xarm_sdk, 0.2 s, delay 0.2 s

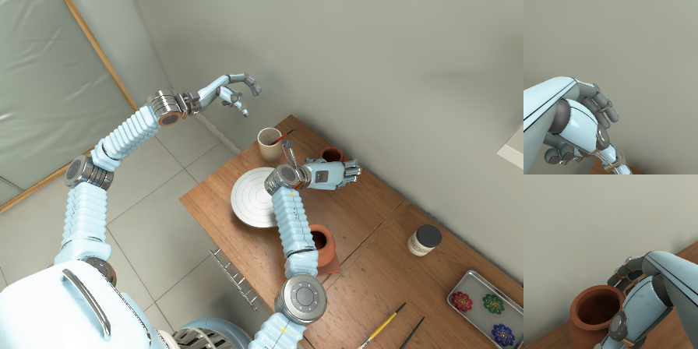R 778 105 911, 46 56 -68, 71 -70 -10, 108, tips 16 19 126, 24 158 126, 7 158 126, -11 159 120, -28 158 101. L 676 348 1078, 41 -71 -58, -87 -50 0, 70, tips 16 -45 128, 26 -132 128, 7 -132 127, -9 -63 71, -21 -60 63. Camera 315 -187 1720, 29 43 -85, 75 -66 -8
right.set_servo_cartesian([778.3, 105.0, 911.3, -171.8, -46.4, 39.3])
right.set_gripper_position(850)
right.move_thumb(16.4, 19.5, 125.8)
right.move_index(24.5, 157.7, 126.0)
right.move_middle(6.8, 158.4, 125.6)
right.move_ring(-11.5, 158.9, 120.4)
right.move_little(-27.8, 157.6, 101.2)
left.set_servo_cartesian([676.5, 348.5, 1078.3, -179.9, -54.7, -60.3])
left.set_gripper_position(555)
left.move_thumb(15.7, -45.3, 128.1)
left.move_index(26.0, -132.2, 127.7)
left.move_middle(7.1, -132.3, 127.4)
left.move_ring(-9.4, -63.0, 71.1)
left.move_little(-20.7, -60.4, 62.5)

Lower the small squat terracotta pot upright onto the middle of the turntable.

right.set_servo_cartesian([785.6, 114.3, 889.8, -172.0, -46.5, 39.3])
right.move_thumb(16.3, 20.3, 125.6)
right.move_index(24.5, 156.3, 126.8)
right.move_middle(6.8, 156.9, 126.1)
right.move_ring(-11.5, 158.5, 120.6)
right.move_little(-27.8, 157.9, 100.9)
left.set_servo_cartesian([676.2, 348.4, 1078.2, -179.9, -54.8, -60.4])
left.set_gripper_position(558)
left.move_thumb(15.6, -45.4, 128.1)
left.move_index(25.9, -132.4, 127.7)
left.move_middle(7.1, -132.0, 127.4)
left.move_ring(-9.6, -63.1, 71.3)
left.move_little(-20.0, -60.5, 62.4)
